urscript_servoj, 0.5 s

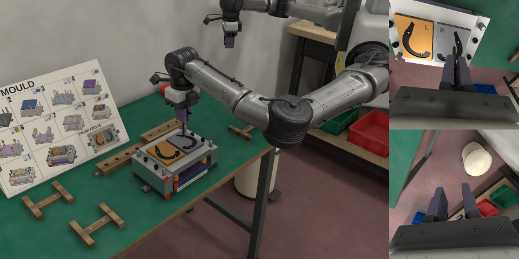R joints 85 44 -75 103 89 -102 43, 523 -212 187, 0 1 -100, 27 -96 -1, 28. L joints 84 57 -73 88 86 -101 0, 561 396 181, 0 0 -100, -51 -86 0, 6. Torso joints 270. Base. Camera 312 1278 754, 19 -80 -56, -97 -24 1
servoj([1.4871, 0.7605, -1.3100, 1.8003, 1.5595, -1.7758, 0.7527]) # right
rq_move(180) # right
servoj([1.4613, 0.9927, -1.2785, 1.5401, 1.5068, -1.7658, 0.0015]) # left
rq_move(240) # left
set_torso([0.270])
set_base([0.000, 0.000, 0.0000])

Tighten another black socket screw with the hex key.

servoj([1.4855, 0.7604, -1.3109, 1.7998, 1.5582, -1.7745, 0.7518]) # right
servoj([1.4732, 0.9978, -1.2776, 1.3281, 1.4646, -1.7652, 0.9404]) # left
rq_move(255) # left
set_torso([0.271])
set_base([0.000, 0.000, 0.0003])
